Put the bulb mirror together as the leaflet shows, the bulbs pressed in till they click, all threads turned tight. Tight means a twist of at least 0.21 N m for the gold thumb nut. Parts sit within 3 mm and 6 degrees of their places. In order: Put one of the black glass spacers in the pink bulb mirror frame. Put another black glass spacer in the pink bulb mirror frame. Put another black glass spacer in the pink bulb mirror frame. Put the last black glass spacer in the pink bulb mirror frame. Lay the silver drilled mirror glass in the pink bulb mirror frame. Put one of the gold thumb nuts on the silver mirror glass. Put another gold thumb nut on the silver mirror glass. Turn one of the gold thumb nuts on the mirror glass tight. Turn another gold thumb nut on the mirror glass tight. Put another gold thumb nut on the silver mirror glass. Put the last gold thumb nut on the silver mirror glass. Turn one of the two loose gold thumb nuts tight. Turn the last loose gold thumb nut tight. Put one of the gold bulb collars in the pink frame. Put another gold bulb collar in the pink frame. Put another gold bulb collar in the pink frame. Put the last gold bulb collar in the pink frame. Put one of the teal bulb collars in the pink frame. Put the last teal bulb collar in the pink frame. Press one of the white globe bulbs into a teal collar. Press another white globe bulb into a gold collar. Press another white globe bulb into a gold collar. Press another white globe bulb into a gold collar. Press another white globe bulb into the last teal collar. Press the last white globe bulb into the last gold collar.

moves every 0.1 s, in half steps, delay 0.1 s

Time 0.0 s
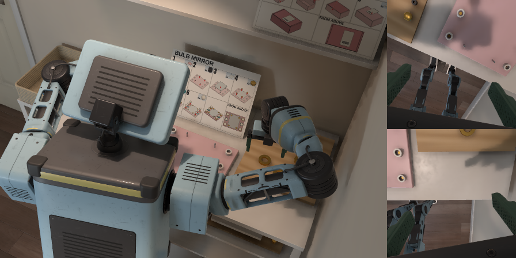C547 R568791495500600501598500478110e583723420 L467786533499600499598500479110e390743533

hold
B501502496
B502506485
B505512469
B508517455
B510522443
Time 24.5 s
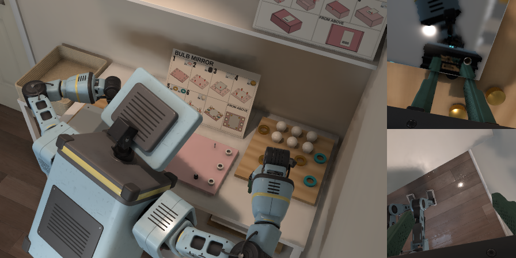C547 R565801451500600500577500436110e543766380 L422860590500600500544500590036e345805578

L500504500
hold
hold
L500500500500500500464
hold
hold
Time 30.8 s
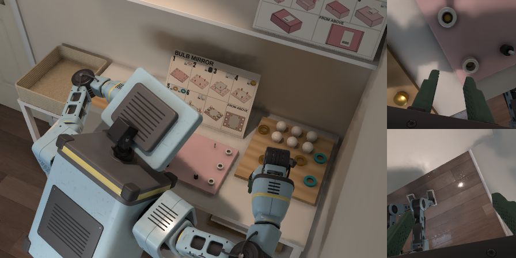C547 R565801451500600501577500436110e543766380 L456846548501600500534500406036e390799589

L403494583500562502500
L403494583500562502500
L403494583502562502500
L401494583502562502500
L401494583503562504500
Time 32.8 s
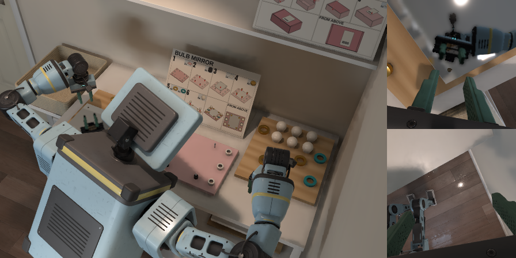C547 R565801451500600500577500436110e543766380 L385844609500600500406500467036e326804561

L500500500500500500540
L500500500500500500540
L500500500500500500540
L500500500500500500537
hold
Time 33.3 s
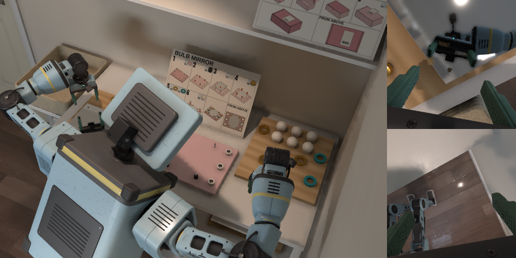C547 R565801451500600500577500436110e543766380 L385844609500600500406500467094e326804561

hold
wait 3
L500508500
L502520500
L502536500
L502548502
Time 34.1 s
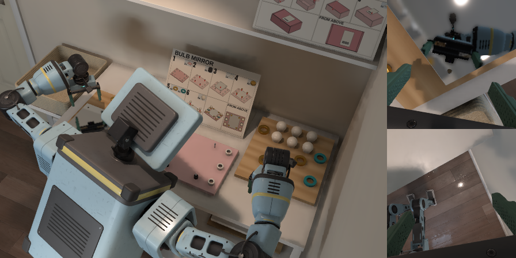C547 R565801451500600500577500436110e543766380 L385846609500600500406500467110e325804561

L500548502
L500538502
L501524496
L502510489
L503502483
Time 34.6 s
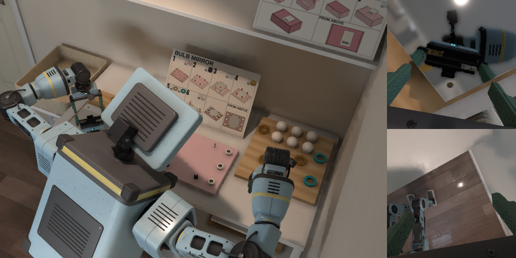C547 R565801451500600500577500436110e543766380 L386857609500600500406500467110e325804561

L506500477
L507500470
L508500468500502500500
L508500466
Re500500498 L508500466e492506491
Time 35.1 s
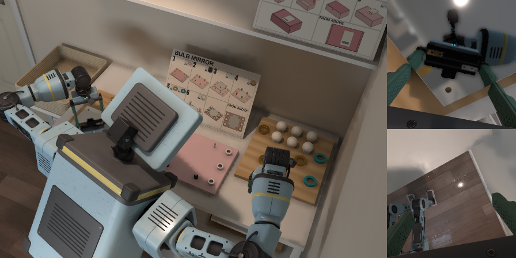C547 R565801451500600500577500436110e543766380 L387857602500600500406500467110e323804558

L507500470
L506500475
L504502477
L505500481
L502498489
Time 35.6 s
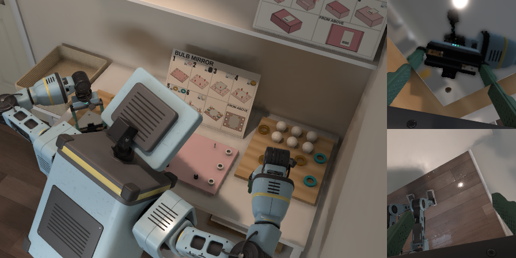C547 R565801451500600500577500436110e543766380 L389857595500600501405501467110e321805556

L500494500
L499478504
L499456506
L499456504
L498476502
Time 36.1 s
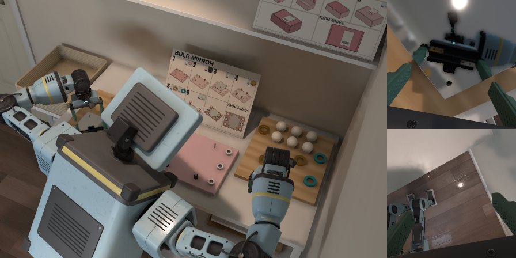C547 R565801451500600500577500436110e543766380 L389852594500600500405500468110e321804556

hold
hold
L478496482500474500460
L454490462500444500460
L431494444500420498460e450502418
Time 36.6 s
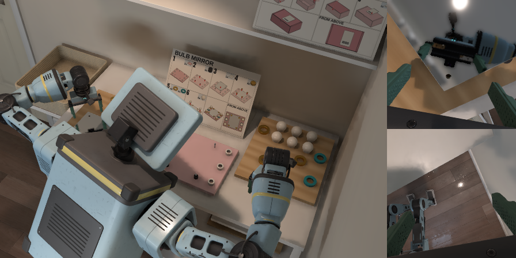C547 R565801451500600500577500436110e543766380 L387849593500600500408500461109e320804555

L421504433500410498460e444506394
L433518443500424498460e461504408
L457526463498448500471
L479518484498474500500
L493508495
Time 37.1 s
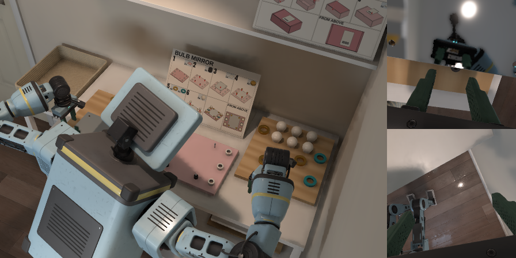C547 R564800451501600501577500436110e543766380 L370851579501600501453501412037e309804532

hold
hold
L500520500
L500542502
L500548502
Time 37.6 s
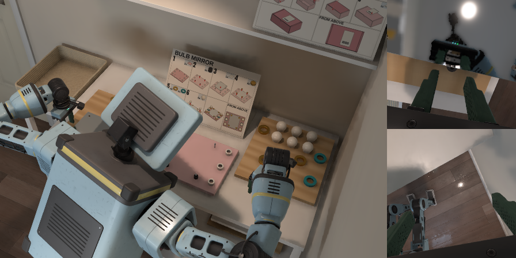C547 R565801451500600500577500436110e543766380 L369854579500600500456500410036e309804531

L500544502
L500526500
hold
hold
hold
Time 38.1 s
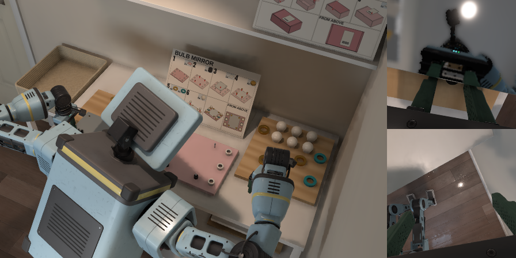C547 R565801451500600500577500436110e543766380 L369862579500600500456500410036e309803531

L500500500500500500464
hold
hold
hold
hold
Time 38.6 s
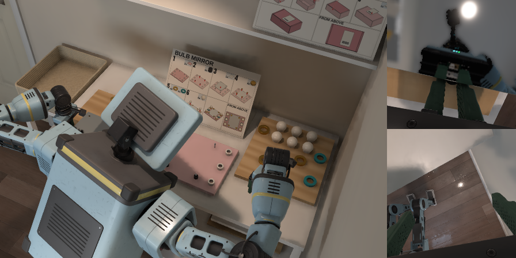C547 R565801451500600500577500436110e543766380 L369862579500600500456500410017e309803531

hold
L494498503
L487496506e499506494
L485496507e496508491
hold
L498498500
hold
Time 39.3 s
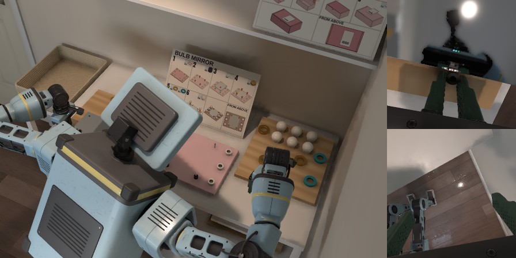C547 R565801451500600500577500436110e543766380 L367862580501600500456500410017e308804529

L502486500
L504464499
L522446498
L550436493
L581448489e528506576
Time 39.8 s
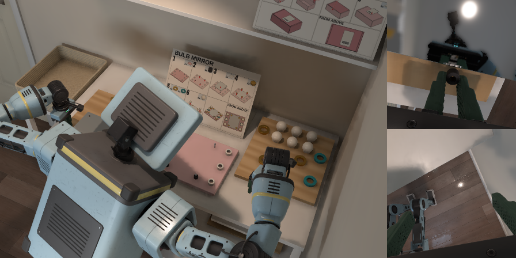C547 R565801451500600500577500436110e543766380 L369855580501600500456501410017e309804531

L607474486
L623492484
L627498483
L627500483
L629500483
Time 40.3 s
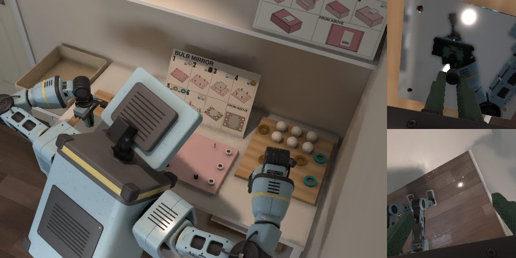C547 R565801451501600500577500436110e543766380 L397847576499600500456500410017e323804558

L627500483
L627498481e629500584
L627498481
L627498483
L625500483
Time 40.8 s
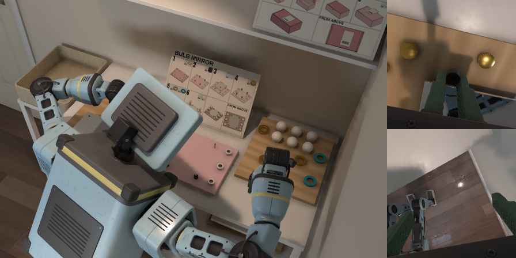C547 R565801451500600500577500436110e543766380 L432847571499600500456500410017e357804584

L625500481
L627500481e628494513
L625500483e622494502
L625500485e624492490
L625500483
